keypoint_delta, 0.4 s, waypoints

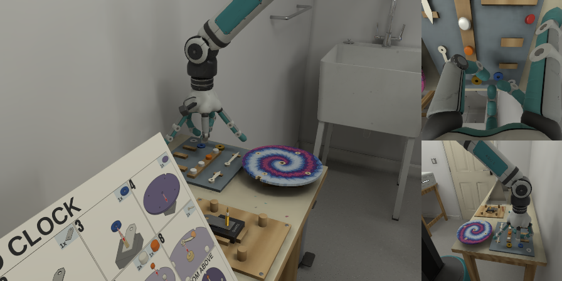R -19 478 1001, 0 100 0, -16 0 99, 20, tips 0 -19 128, 108 -35 133, 11 15 129, -10 15 129, -108 -35 133. Base. Camera 524, 0 43 90, 100 -1 0

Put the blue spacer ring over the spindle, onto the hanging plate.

R497509526503499488495499513t500494505i504499496m504506504r496506504l495499496 B500501500
